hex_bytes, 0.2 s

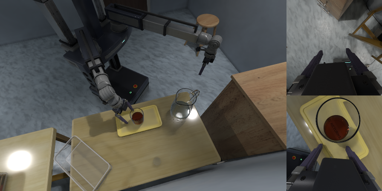R -136 765 306, 31 94 -12, -36 0 -93, 80. L 393 779 665, 0 100 0, -52 0 -85, 80. Camera 795, -5 86 50, 100 6 0

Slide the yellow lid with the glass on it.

9407FE875800800800000800800800800800800000
